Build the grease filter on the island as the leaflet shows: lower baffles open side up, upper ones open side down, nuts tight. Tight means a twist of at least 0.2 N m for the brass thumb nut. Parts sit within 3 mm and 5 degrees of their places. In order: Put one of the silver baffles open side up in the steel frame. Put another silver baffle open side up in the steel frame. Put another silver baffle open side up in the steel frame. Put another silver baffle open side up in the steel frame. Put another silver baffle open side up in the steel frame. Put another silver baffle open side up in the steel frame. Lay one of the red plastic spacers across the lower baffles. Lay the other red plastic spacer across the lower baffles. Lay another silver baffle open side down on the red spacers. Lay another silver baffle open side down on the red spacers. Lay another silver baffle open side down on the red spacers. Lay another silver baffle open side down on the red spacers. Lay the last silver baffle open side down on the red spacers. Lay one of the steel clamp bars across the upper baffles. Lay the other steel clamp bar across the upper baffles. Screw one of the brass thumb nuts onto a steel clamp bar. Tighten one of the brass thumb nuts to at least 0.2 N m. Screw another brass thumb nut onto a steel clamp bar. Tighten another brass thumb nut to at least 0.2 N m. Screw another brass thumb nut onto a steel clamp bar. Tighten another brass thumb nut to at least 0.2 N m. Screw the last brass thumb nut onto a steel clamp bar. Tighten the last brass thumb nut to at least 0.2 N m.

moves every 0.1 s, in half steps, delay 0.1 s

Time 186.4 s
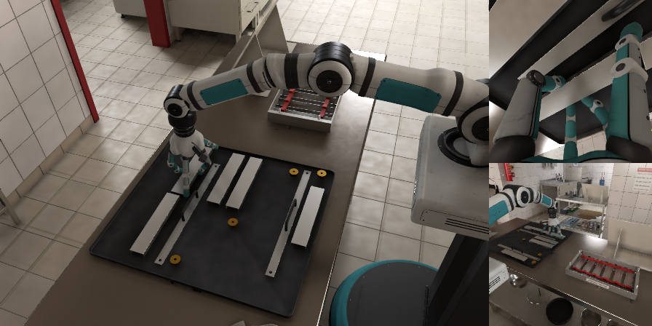C544 R449725483500600500407500536040t500472646i602467638m515523646r484523646l396466637e543629460

Ri499501501r504491496l503501502
hold
hold
Rm497490496l503501502
R505496503
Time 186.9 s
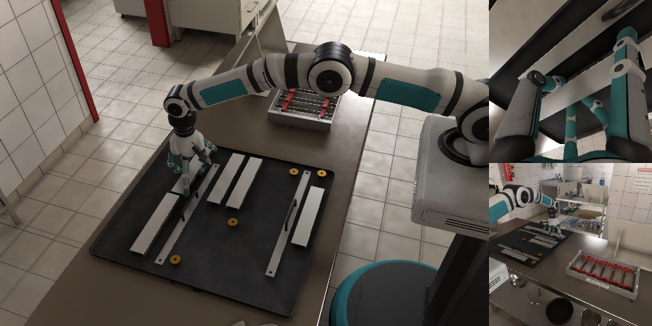C544 R449725483500600500407500536040t500472646i600468640m515523646r484523646l400467640e543629460

Ri499500500r504490496l504501502
hold
R504498502
Rt500513494i496501502m497490496r503490496l504501502
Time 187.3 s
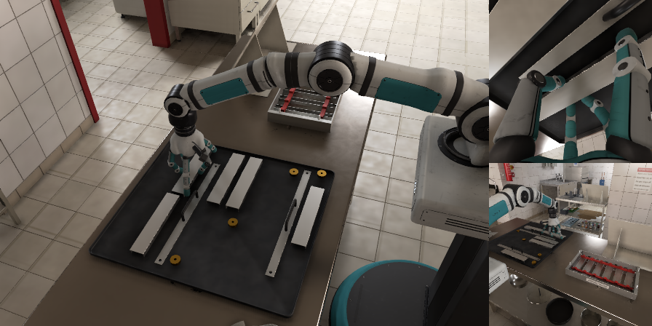C544 R449725483500600500407500536040t500472646i599468640m516523646r484523646l404469642e543628460

Ri494502503l505502502
R504492502
R504484500i495502503l504502502
R504470500i495502503m498490496r502490496
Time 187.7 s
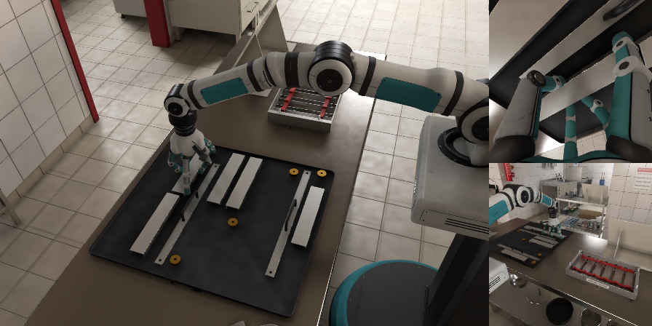C544 R449724483500600500407500536040t500472646i594469643m516523646r484523646l409470644e543627460

R502452501
R505438503
R512434506498498499500
R527440514498494499500
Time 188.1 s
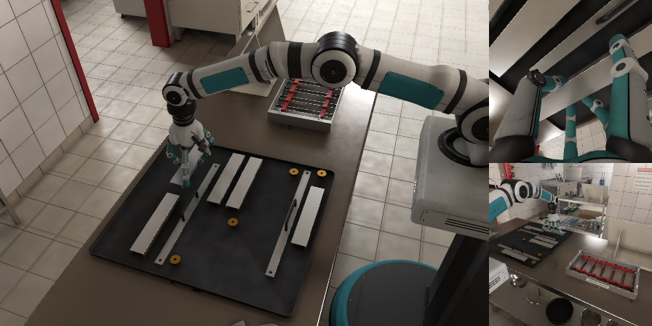C544 R450712484500600500406500535040t500472646i591470645m516523646r484523646l409470644e545620460

R542454524500488500500
R560472536500482500500
R575486546501476498500
R587494554503472499500
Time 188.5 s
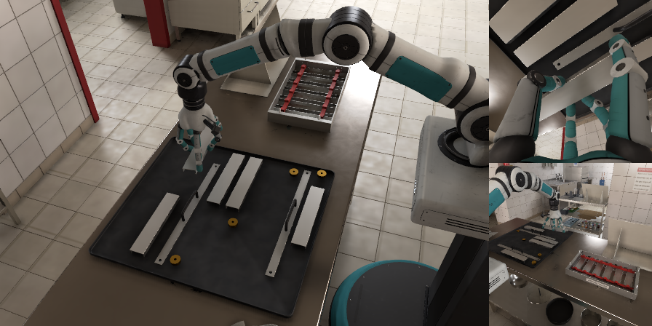C544 R459706489500600500403500526040t500472646i591470645m516523646r484523646l409470644e550609462

R590496561502472501500
R591496563500472500500i499501500m499489496r501490496
R588498564501472498500
R587498566501470498500
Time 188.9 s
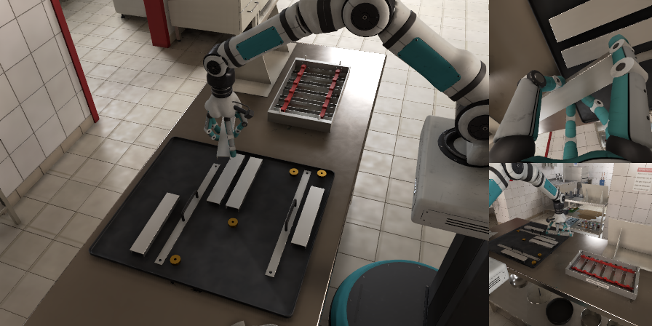C544 R480706504499600501400499502040t500472646i590470644m516523646r484523646l409470644e563593468

R586498568501470498500
R586496569503472499500
R583498570503472499500
R582498572502470501500
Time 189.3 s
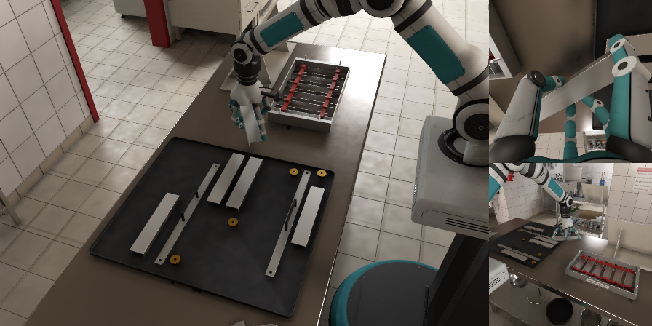C544 R498706519499600502402500480040t500472646i591470644m516523646r484523646l410470644e572587474

R581498574500470500500
R580498576503472499500
R577498577503472499500
R575498577503470499500
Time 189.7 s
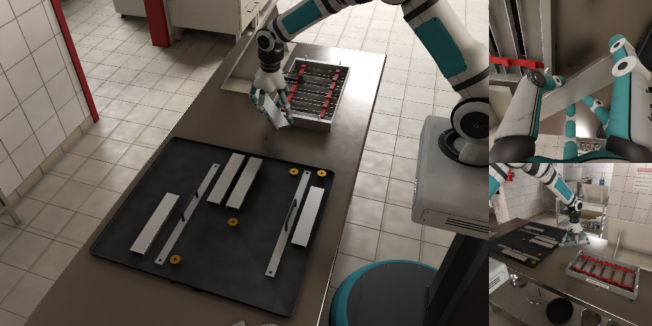C544 R515706535498600503409500459040t500472646i590470644m516523646r484523646l410470644e580584480

R574496579502470501500
R573496581502472501500t500514493i498502501m500489496r500489497
R570498582502472501500
R566498584501470498500
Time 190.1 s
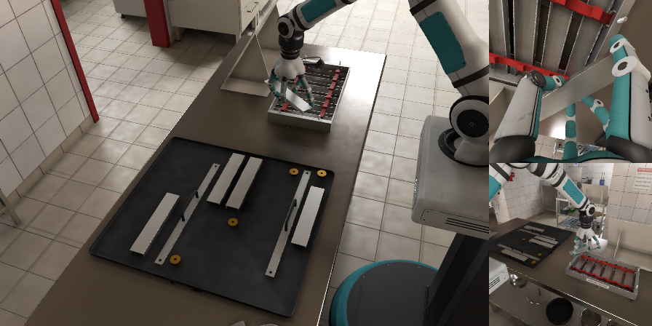C544 R530706553497600503420499440040t500472646i590470644m516523646r484523646l410470644e586585488

R566498584501470498500
R566498586502472501500
R563498587502472501500
R561498591502470501500
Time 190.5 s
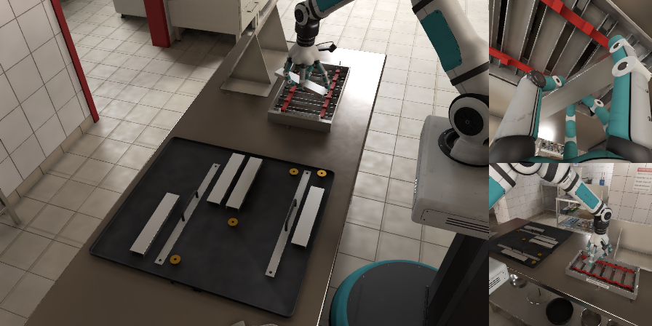C544 R542706570496600502433499426040t500472646i590470645m516523646r484523646l410470644e591588495

R559498590502470501500
R557498589502472501500
R554498587502472501500
R546500580502476501500
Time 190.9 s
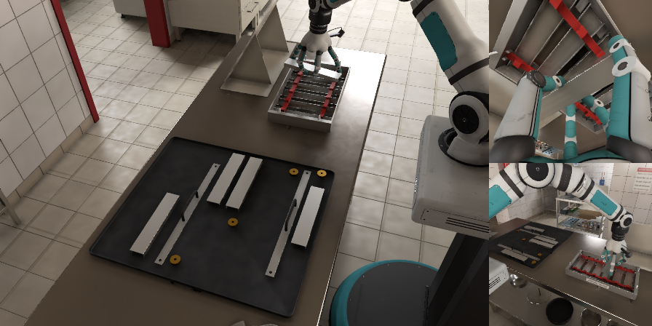C544 R556706592495600502454499411040t500472646i590470645m516523646r484523646l410470644e597598508

R537504567502480501500
R527512548502484501500
R517520527502490501500
R509522514
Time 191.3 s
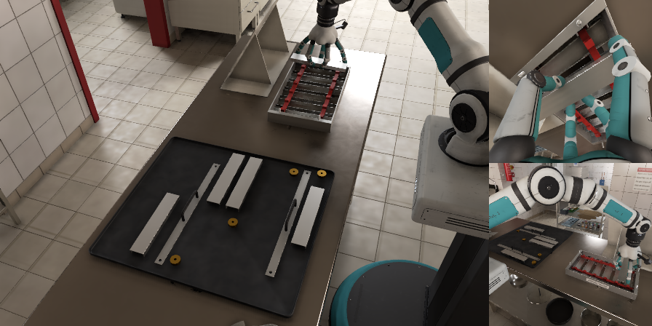C544 R562709604494600501465499406040t500472646i590470645m516523646r484523646l410470644e599608514

R504516505
R503508499
R502502496502500501500
hold
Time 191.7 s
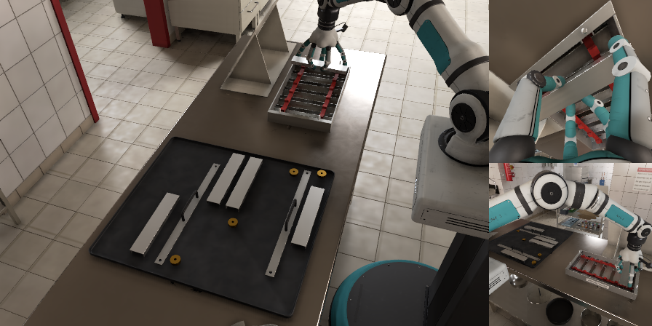C544 R562712605494600502465500406040t500472646i590470645m516523646r484523646l410470644e599609515

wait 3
R500496496
R498496495
Rt500513494m501489497
hold
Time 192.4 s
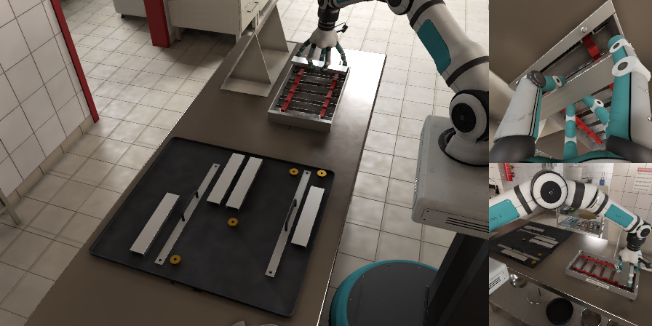C544 R562712604494600502465500406040t500472646i590470645m516523646r484523646l410470644e599609515

hold
R502502496497500501500
R500508496
R501512498497500501500
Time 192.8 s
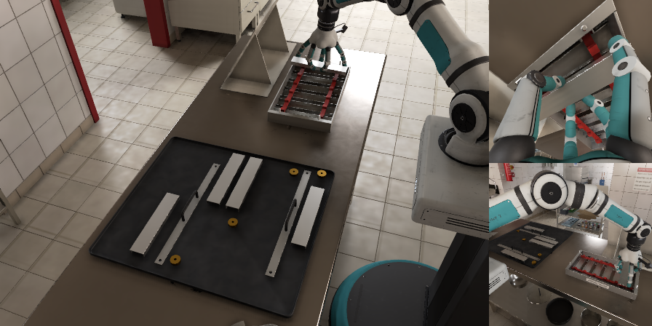C544 R562713604493600501465498406040t500472646i590470645m517523646r484523646l410470645e599610516

R501512498
R506512497
R507512495
R505512494499500497500
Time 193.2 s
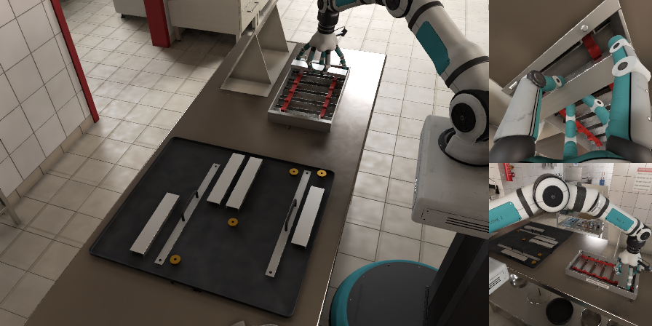C544 R562716604493600500465498406040t500472646i590470645m517523646r484523646l410470645e599612516

R502512496498500495500
R499510497497500492500
R498506499497500492500
hold
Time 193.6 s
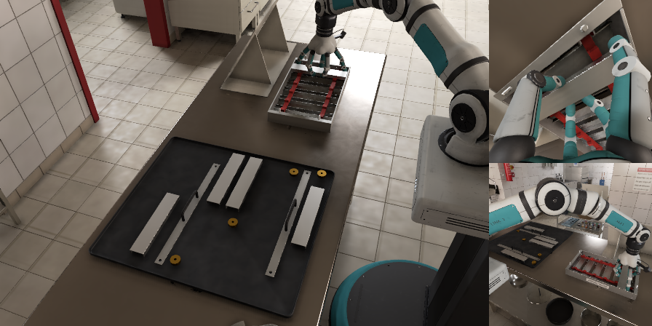C544 R562719604498600498465498406040t500472646i589470645m517523646r484523646l410470645e597616517

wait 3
Rt500510495i500501500m499493497r501493497
Rt500503498m500497499r500497499l501500500
Rt500499500i500500501m501500500r499500500l500501500
Ri499500500m501500500r499500500l499500500
Ri499500500m501501500r499501500l500501500
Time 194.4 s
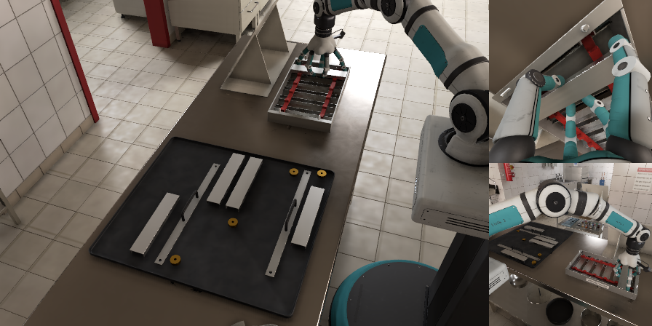C544 R562719604499600498465498406043t500470646i590469645m517524646r483524646l410470644e597616518

Rt500499500i500500499m501501500
Rt500497500i501500500m502502500r498502500
Rm503502500r497502500
Rm502502500r498502500
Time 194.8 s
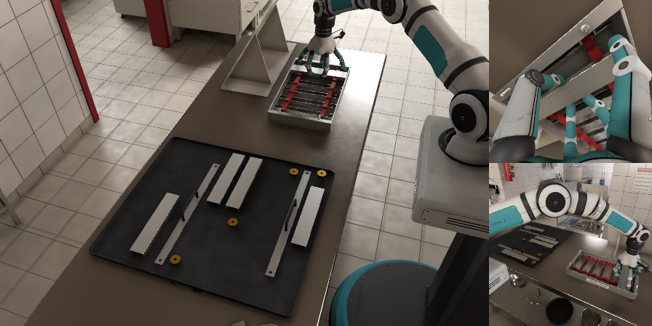C544 R562719604499600498465498406048t500468646i590469644m519526646r482526647l410471645e597616518

Rm501501500
hold
R501490498
R501478498t500501500m499499500r501499500
R500462496i504499498l495498498
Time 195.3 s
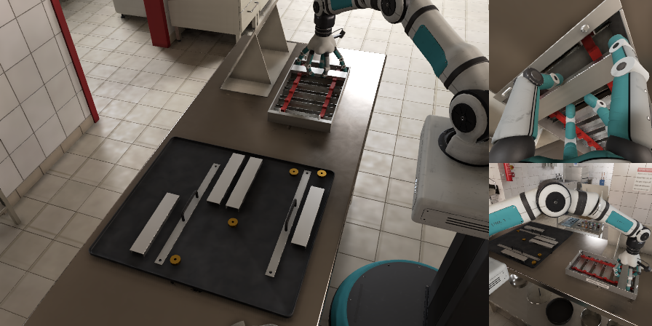C544 R562718604499600498465498406050t500467646i590469645m520527647r480527647l410471645e597616517

R499450493i513497492l489496494
R495452484500504500500t500499500i515496491l487496492
R489462474500508500500i515496490m500501500r499500500l487496491
R477478454500514500500i512497491l488496491
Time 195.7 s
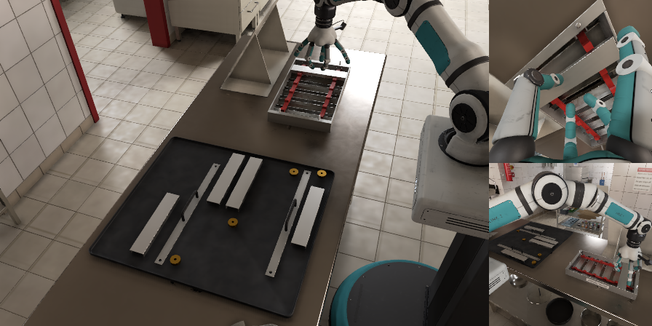C544 R561708601499600498462498408049t500467646i604466636m519526646r481526647l398467638e597608514

R465490437500520500500l490497492
R457496419500526500500i505499496
R452496407500530500500l496499497
R450496402500532500500i501499499
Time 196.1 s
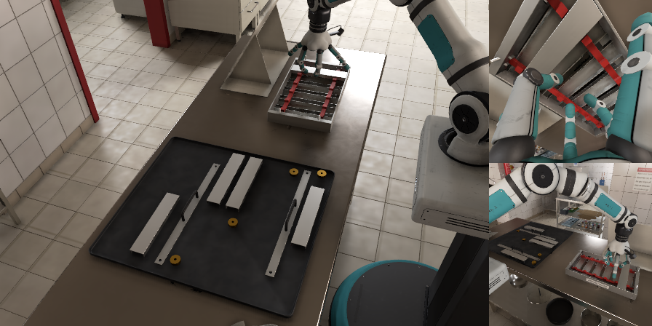C544 R552707585498600499446498416050t500467646i613464630m519527647r480526647l388464630e594597505

R448498401500532500500
R448498401498532499500
R450498402498532499500
R450498402500532500500i501500499
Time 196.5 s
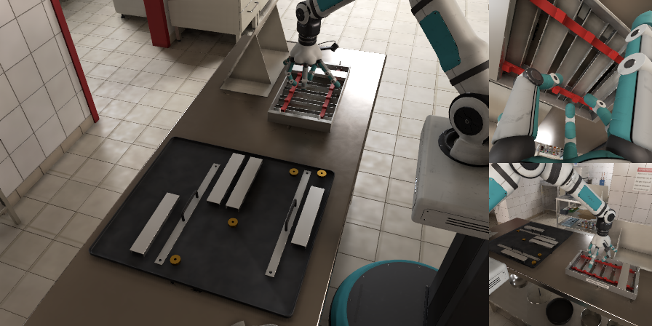C544 R540707564499600499427499432050t500467646i612463630m519527647r480526647l387463629e590588494

R449498403500532500500
R447496402500532500500
R447498402498532499500
R450498402497532501500
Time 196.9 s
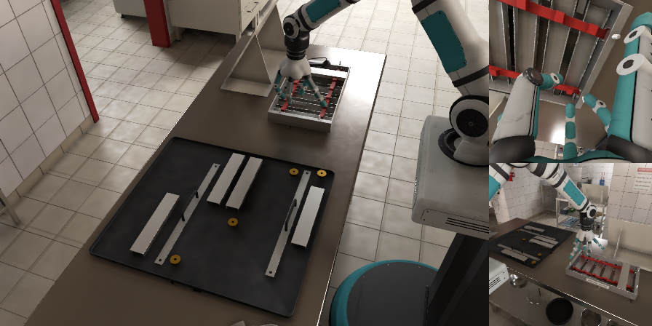C544 R529707543499600500413500451050t500467646i611464631m519527647r480526647l387463629e585583484

R450498402499532502500
R449498403500532500500
R449498403498532499500
R449498403497534501500
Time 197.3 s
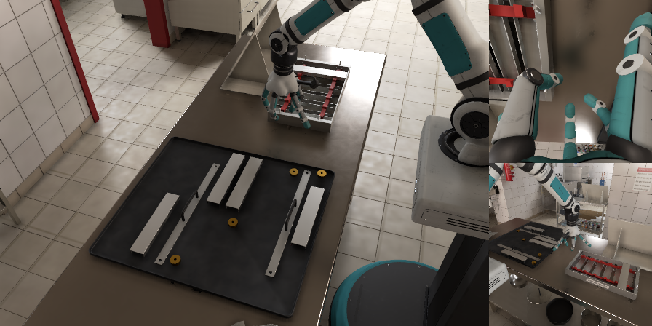C544 R519707525499600501404500471050t500467646i611464631m519527647r480526647l387463629e582580477

R449498403499534502500
R449498403500532500500
R448498405498532499500
R448498405497532501500
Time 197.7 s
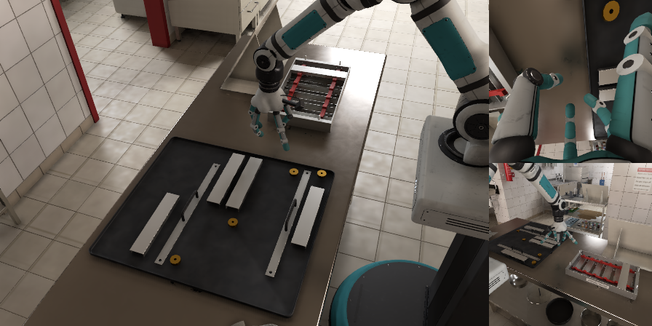C544 R508707504500600501400500495050t500467646i611464631m519527647r480526647l387463629e578579468

R451500404499532502500
R451500404500532500500
R452502407498532499500
R455512418497528501500
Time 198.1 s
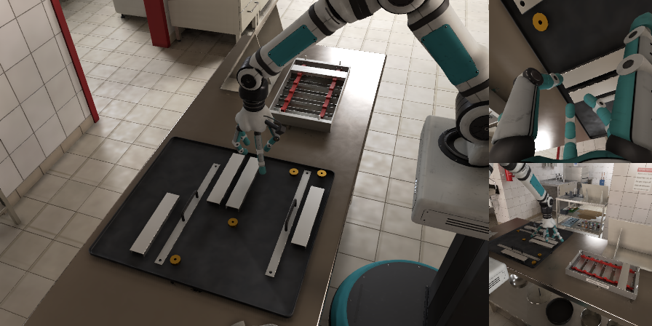C544 R495707480500600501403500522050t500467646i611464631m519527647r480526647l387463629e571581457

R464522431499522502500
R474530450499516502500
R484534467499512502500
R493526483
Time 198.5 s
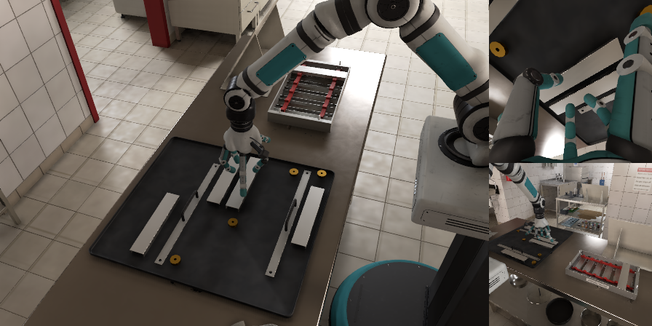C544 R488714468500600501407500536050t500467646i611464631m519527647r480526647l387463629e565585453

R500516496
hold
hold
hold
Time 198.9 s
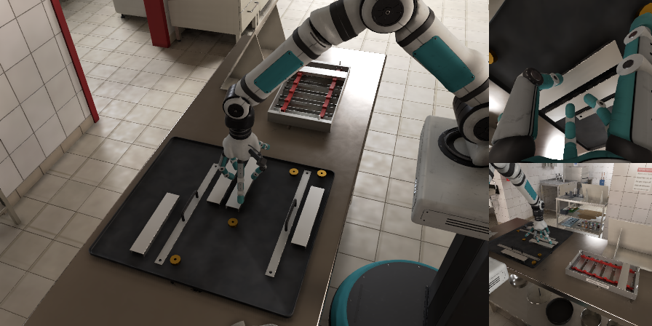C544 R488716468500600500407500536050t500467646i611464631m519527647r480526647l387463629e564586453

hold
hold
hold
R504498505
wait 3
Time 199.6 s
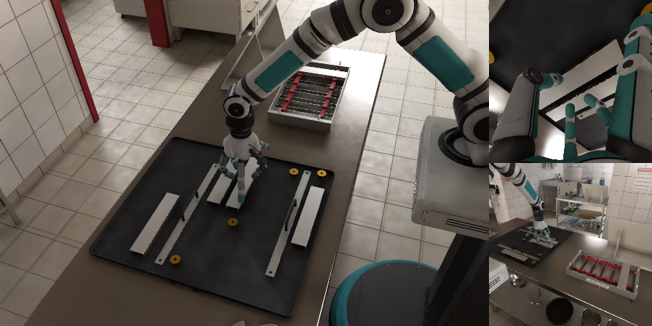C544 R488716468500600500407500536050t500467646i611464631m519527647r480526647l387463629e564586453

R504508500
R507516499
R504520500
R502520501
R502520501
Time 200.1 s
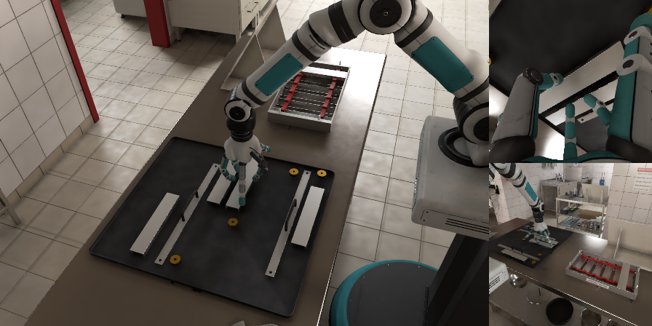C544 R489720468500600500407500536050t500467646i611464631m519527647r480526647l387463629e562588453

R504516502
R504510500
R504508500
R504506500
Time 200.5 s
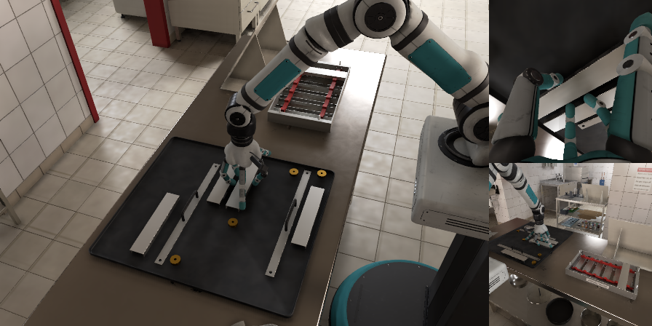C544 R489723468500600500407500536050t500467646i611464631m519527647r480526647l387463629e561590453

R507506499
R507504499
R507502499m501500500
hold
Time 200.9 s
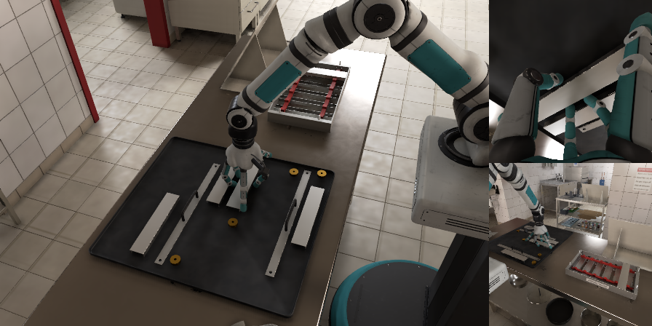C544 R490725468500600500407499536050t500467646i611464631m519527646r480526647l387463629e561590453

R504498500
Rt500501500m499499500r502499500
Rt500504500m497496500r503496500
Rr503496500
Rt500504500m497496500r503496500
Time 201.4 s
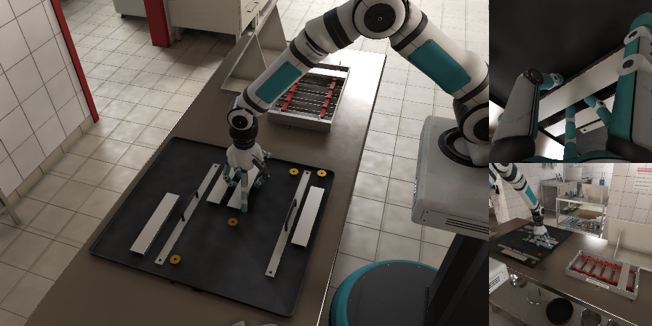C544 R490725467500600500407500536046t500469646i611464631m518525647r482525647l387463629e561590453

Rt500499500m499498500r501499500
Rt500505498i501500499m498497498r503496498l501500501
Rt500510496i498501502m495493496r505493496l504501503
Rt500514494i495502504m494491495r507490495l507502506
Ri493502506
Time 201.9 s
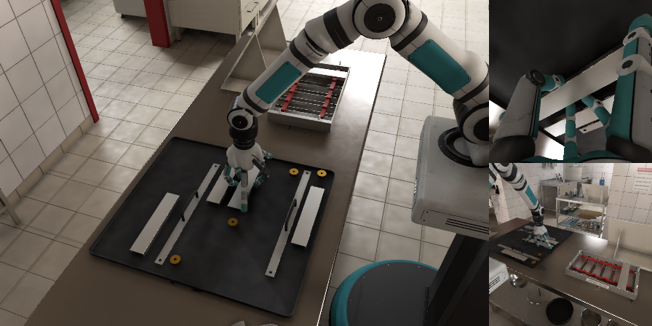C544 R490725467500600500407500536040t500471646i609465633m516523646r485523646l391464633e561590453

Ri493502505r505490496l506502505
Ri494502505m496491497r504490496l506502505
Ri494502504l506502505
Ri494502504r503490496l506502504
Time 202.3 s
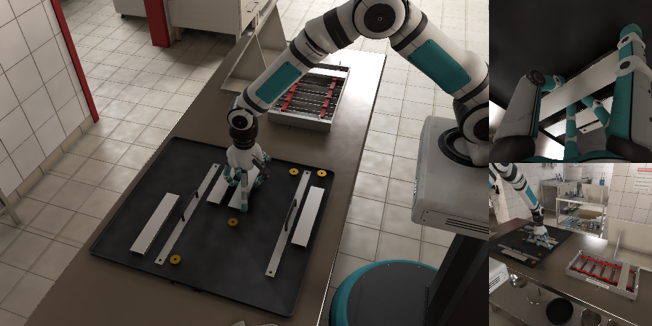C544 R490725467500600500407500536039t500471646i601467639m515522646r485522646l397467638e561590453

Ri497501502l503501502
R502490501i497501502m497491496
R502480501i497501502l503501502
R504462502
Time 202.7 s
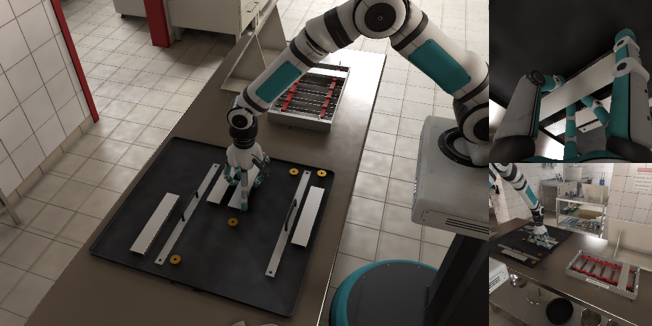C544 R490724467500600500407499536039t500471646i597468642m515522646r485522646l401468640e561590453

R504448502
R505438507500498500500
R510438514498494499500
R516448529500490500500t500513494m498490496r502490496
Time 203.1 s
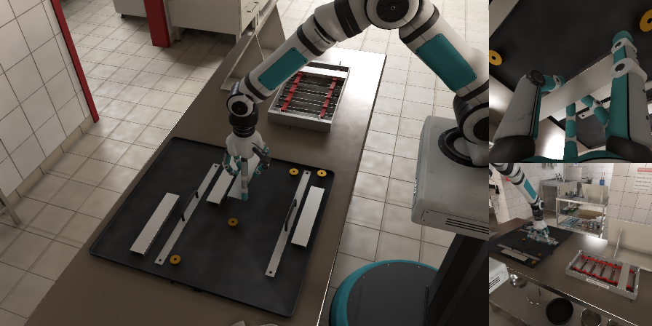C544 R491711469500600500406500534039t500471646i596469643m515522646r485522646l404469642e568583453

R526462545501484498500
R538478565501476498500
R544490580500472500500
R549496589502468501500
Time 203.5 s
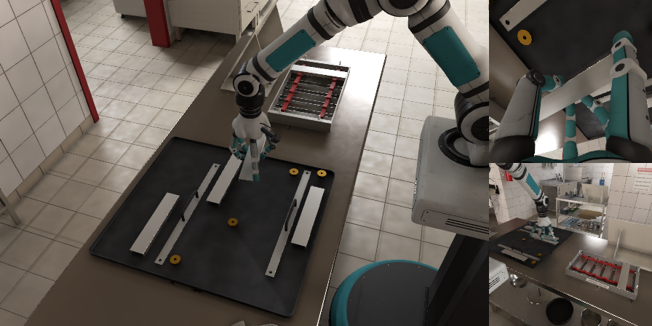C544 R498706482500600500402500518039t500471646i595469643m515522646r485522646l404468642e573579458

R554498591503466499500
R553498593503466499500
R553498593503466499500m499490496r502489496
R553498593502466501500
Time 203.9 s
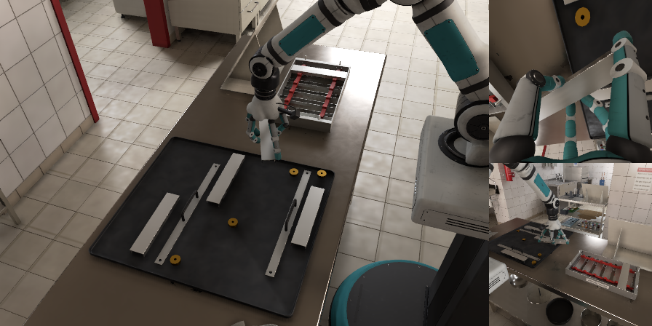C544 R509706502500600502400500493039t500471646i595469643m515522646r484522646l404468642e578578465

R553498593502466501500
R553498593503466499500
R553498593503466499500
R551498592502466501500
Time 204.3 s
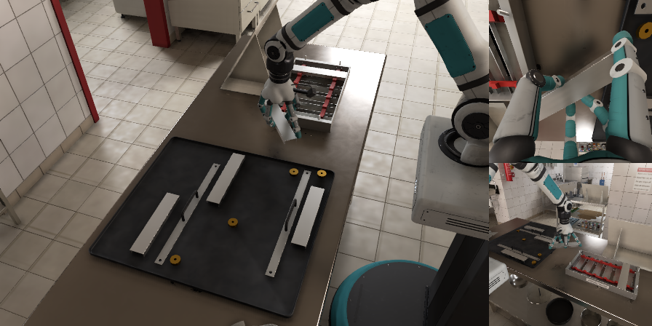C544 R519706522499600502405500468039t500471646i595469643m516522646r484522646l404468642e583578474

R553498593502466501500m500490496r501489496
R554498591503466499500
R552498590503466499500
R551498592502466501500
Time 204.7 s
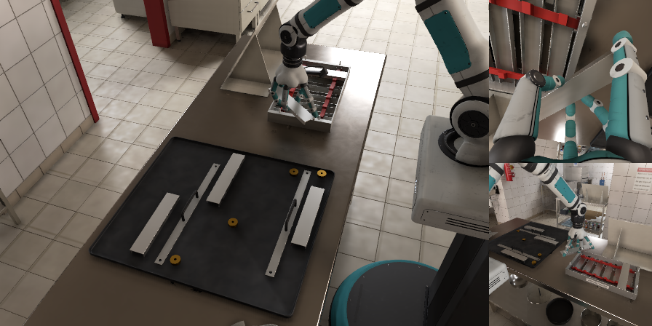C544 R529706539498600502415500447039t500471646i595469643m516522646r484522646l404468642e586580480

R553498593502466501500
R554498591504466502500
R552498590504466502500
R552498590502466501500
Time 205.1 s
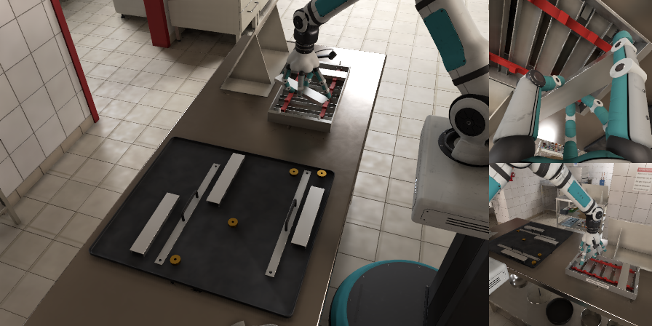C544 R541706562496600503434499425039t500471646i595469643m516522645r484522646l404468642e591585492

R552498590502466501500m500490497r500489496
R550498589502468501500
R547498583502470501500
R540502570502474501500
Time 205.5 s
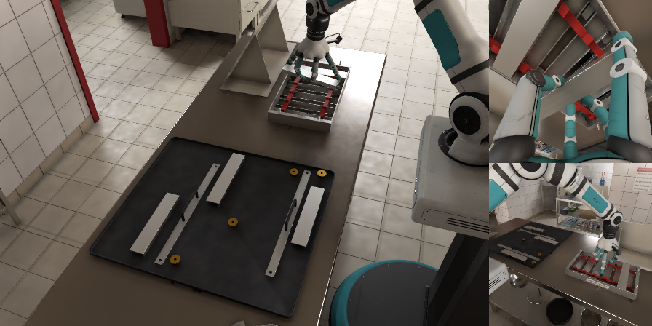C544 R552707582495600502454499411039t500471646i595469643m516522646r484522646l404468642e595593502

R532506555502478501500
R522516536502486501500
R513524518502492501500
R506520505
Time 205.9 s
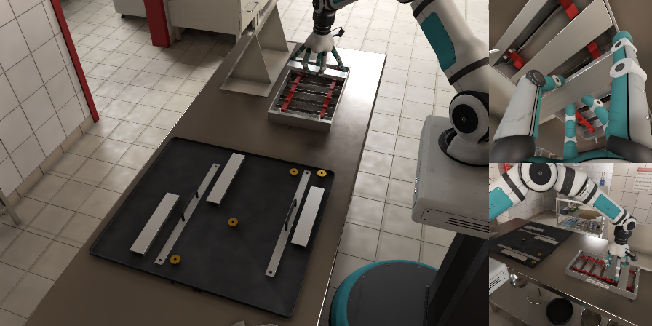C544 R556709591494600501464499407039t500471646i595469643m516522646r484522646l404468642e597598507

R502510501
R501504498
Rm501490497r499489496
hold
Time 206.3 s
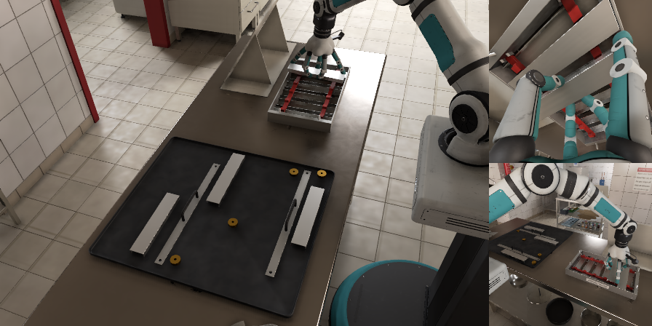C544 R557712591494600502465499406039t500471646i595469643m516522646r484522646l404468642e597600509

hold
hold
hold
R499496493
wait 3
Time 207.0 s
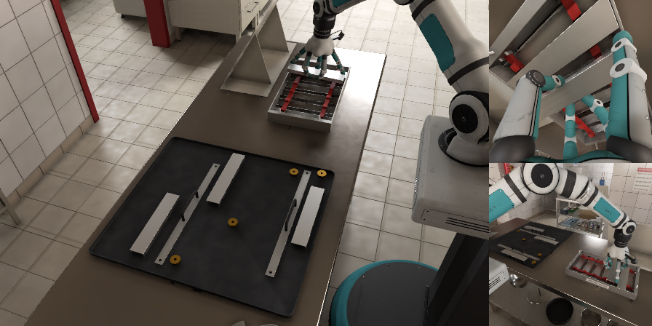C544 R556712591494600502465499406039t500471646i595469643m516522646r484522646l404468642e597600508

R500502496498500499500
R498506495
R498510495
R500510496
R505512496t500514494m502490497r498489497
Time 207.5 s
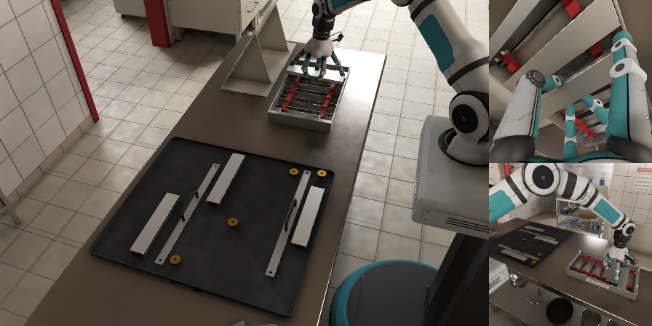C544 R556714590494600501465499406039t500471646i595469643m516522646r484522646l404468642e596601509

R506512497500498500500
R506512497497498496500
R502510496497500492500
R499510497497500492500
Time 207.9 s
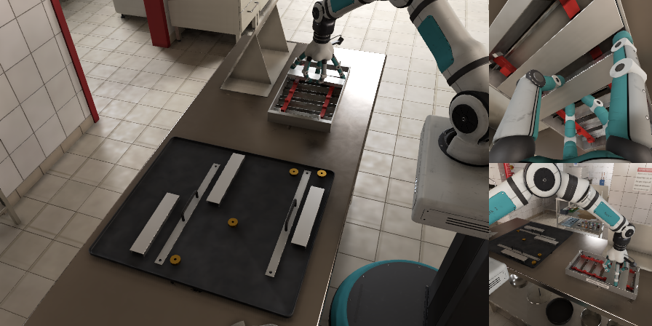C544 R557717590495600500466498406040t500471646i595469643m516522646r483522646l404468642e596602510

R498506499498500495500
hold
hold
hold
